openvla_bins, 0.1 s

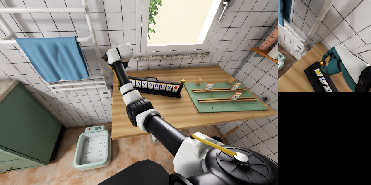R -122 -137 748, -2 70 72, -33 -68 65, 9, tips 9 30 125, 21 63 125, 7 45 69, -10 42 61, -22 41 56. Base. Camera 570, 2 -70 -72

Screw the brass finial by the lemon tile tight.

128 128 128 128 128 128 0 130 128 128 128 128 128 128 128 128 128 128 128 128 128 128 128 128 128
